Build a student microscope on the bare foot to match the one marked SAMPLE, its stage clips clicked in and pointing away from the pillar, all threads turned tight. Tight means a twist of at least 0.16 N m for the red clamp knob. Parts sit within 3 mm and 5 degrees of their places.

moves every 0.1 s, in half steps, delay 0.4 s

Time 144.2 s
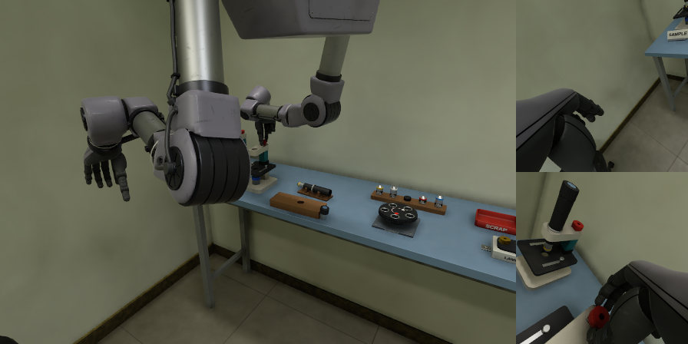C522 R500590570501600500501500600031t515523624i522569625m505570625r488542557l472539552e549542479 L410574425501600501560501420096t515512623i526395624m505394625r484394622l460398603e480533347

R501500501499388501500r500499503l500500502
R500498500497388500500
R501498499496390501500
R500498500496390501500
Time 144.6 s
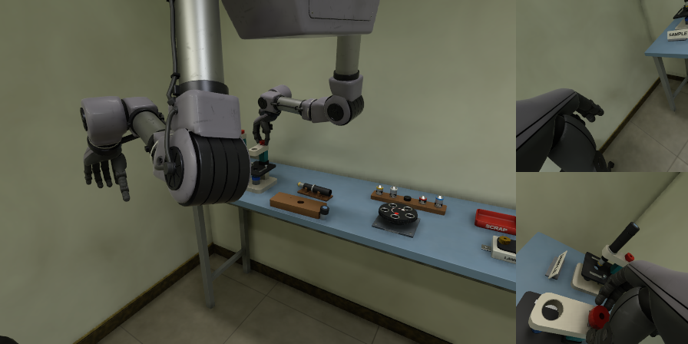C522 R500590570501600500434501575033t515522624i523570625m505571625r489541563l473538557e563541486 L410574425501600501560501420096t515512623i526395624m505394625r484394622l460398603e480533347

R501498501497390500500
R500498500497392500500t500502500m500499501
R500498500497408500500t500506500i500497501m500496501
R500496500497432500500
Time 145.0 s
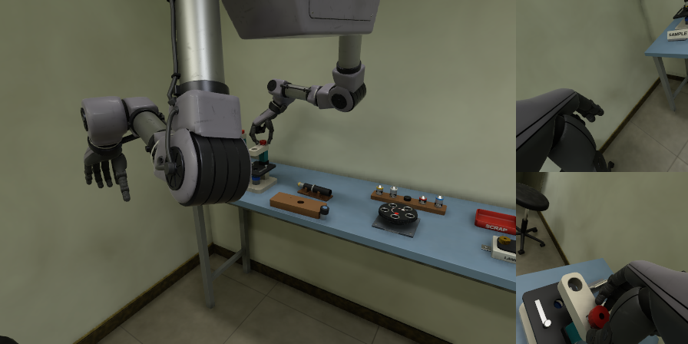C522 R500590570501600501400501491033t515522624i523570625m505571625r489540566l473538559e563532508 L410574425501600501560501420096t515512623i526395624m505394625r484394622l460398603e480534347

R500498497497462500500t500505500i500496500m500495500
R500498497497486500500t501502499i500499499m500498499
R500500497t501510498i500496499m500496498r500500499l500500499
Rt502517495i499493498m500493497r500500497l500500497
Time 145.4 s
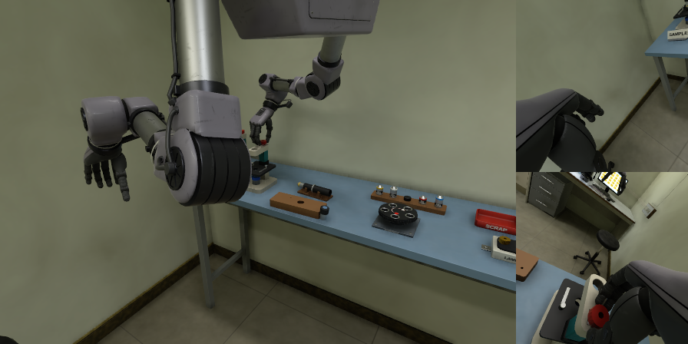C522 R500590570500600501431501427029t515525624i522569625m505569626r489540566l473538559e545524519 L410574426500600501560501420096t515512623i526395624m505394625r484394622l460398603e480534347

R499500499499504499500t502522493i499491497m500491496
R499500499500526500500i499492498r500500497
R499500499500552500500i499491498m500491497r500500497l500500498
R499500499500580500500l500500498
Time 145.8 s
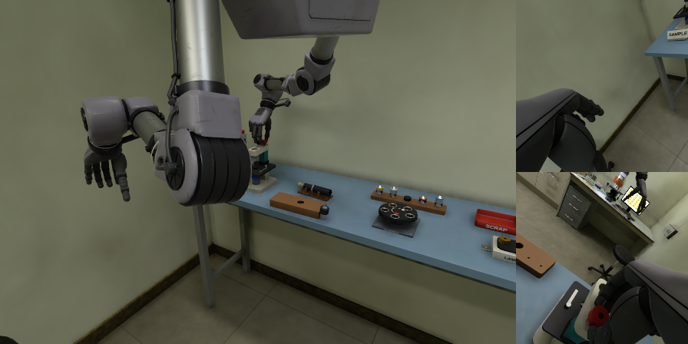C522 R501590570500600500440500420025t515526624i522567625m505566625r489540566l473538559e543523520 L410574425501600501560501420096t515512623i526395624m505394625r484394622l460398603e480534347

R497500500500600500500r500500497l500500498
R496500498501608501500t503519494r500501497l500501498
R497500500501612501500t503518495i499492498m500492497l500501498
R497500500501610501500t502517495i499493498m500493497r500501498l500501498
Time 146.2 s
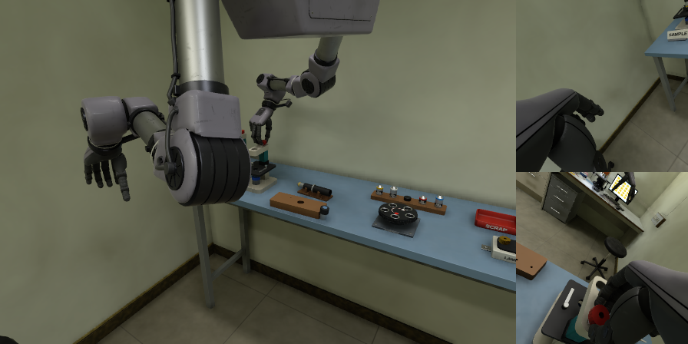C522 R501590570501600500426501433022t514528624i522565625m505565625r489540562l473538556e549526518 L410574425501600501560501420096t515512623i526395624m505394625r484394622l460398603e480534347

R497500500501612501500t502516496m500494498r500501498l500501498
R497500500503612500500t502515496i500494498
R497500503503610500500t502514496m500495498r500501499
R497500503503608500500r500501499l500501499
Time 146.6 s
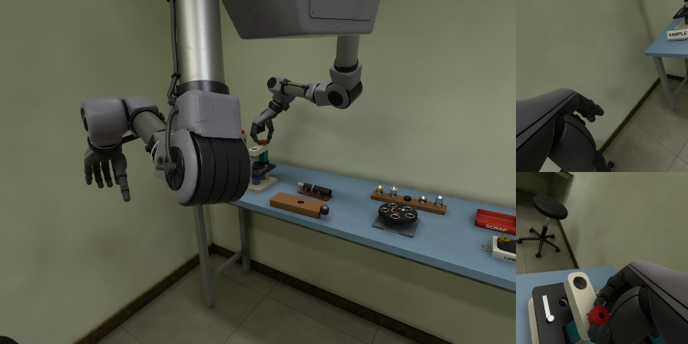C522 R500590570501600500400502505022t514528624i522565625m505564625r488541558l473539553e567534504 L410574425501600501560501420096t515512623i526395624m505394625r484394622l460398603e480534347

R499500501501610499500t503514497i500495499
R499500501503610497500t503515496m500494498
R498500504502612496500t503516496i499493499m500493498
R498500504500612497500i499493498
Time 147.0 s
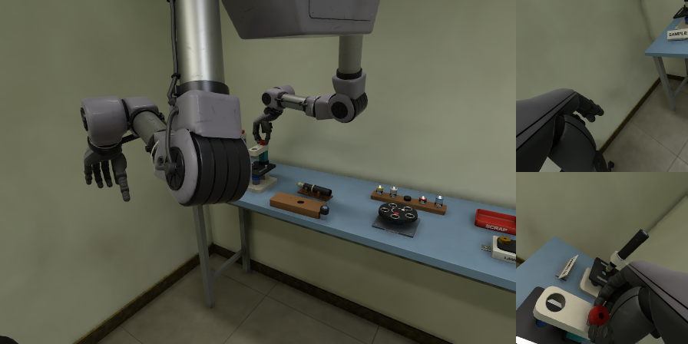C522 R500590570500600499446501584022t514528624i522565625m505565625r488542556l472540551e559542483 L410574425501600501560501420096t515512623i526395624m505394625r484394622l460398603e480534348

R500500503500612497500m500494498
R500500503500612497500t502515496i500495498m500495498
R500500503500606497500t502510498i500496499m500497499
R501500501500590497500t501504499i500499500m500499500
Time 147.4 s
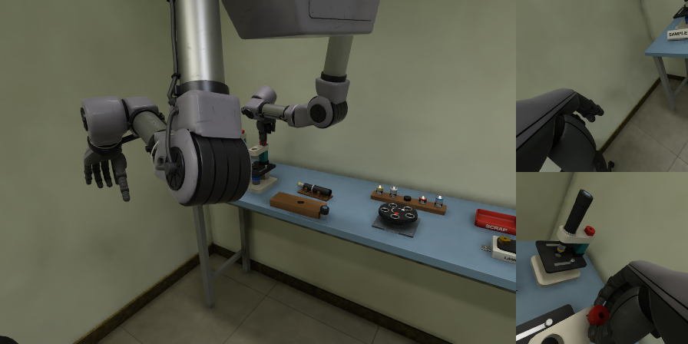C522 R500590570499600500515501599022t514528624i522565625m505565625r488543556l472540551e545542479 L410574425500600501560501420096t515512623i526395624m505394625r484394622l460398603e480534348

R501498501500562497500t501500500i500500501m500499500
R500498500497512497500t501499500i500501500m500501500
R500500500497460497500
R500502500499422499500t501499500i500501500
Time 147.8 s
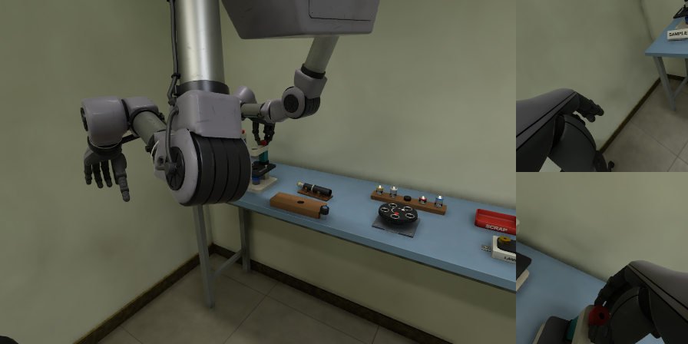C522 R500590570499600501583501556022t514527624i522565625m505565625r488543556l472540551e527536490 L410574425500600501560501420096t515512623i526395624m505394625r484394622l460398603e480534347

R499502499500400500500t500497500i500503500m500503500
R500500497500394500500t500496500i500504500m500504500
R501500499500390500500
R500500500500390500500t500499500r500499503l500499503
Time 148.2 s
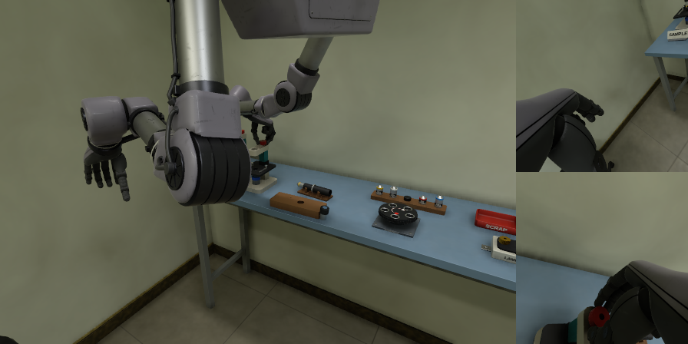C522 R500590571500600500585500553026t514525625i522566625m505567625r488543556l472540551e528536489 L410574425501600501560501420096t515512623i526395624m505394625r484394622l460398603e480534347

R500500500500390500500i500501500m500501500r500499505l501498505
R500500500500390500500r500499505l501497506
R501500499500390500500i500501500r500499506l500498505
R501500499499390501500r500499505l500499504
